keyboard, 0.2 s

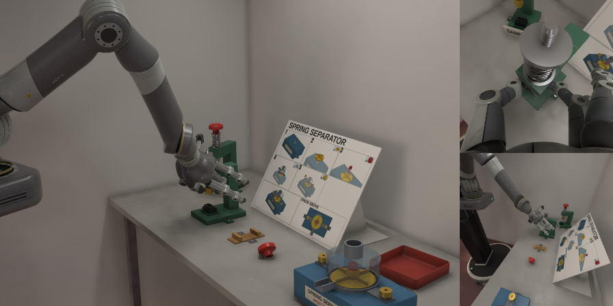R -82 611 1782, 24 73 64, 95 -3 -32, 31, tips 0 -29 176, 30 109 169, 0 26 178, -30 110 168. Base. Camera 1528, -1 27 96, 100 3 0

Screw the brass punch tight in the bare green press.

> r1 e4 index 0 8 -6 middle 0 1 0 ring 0 7 -6
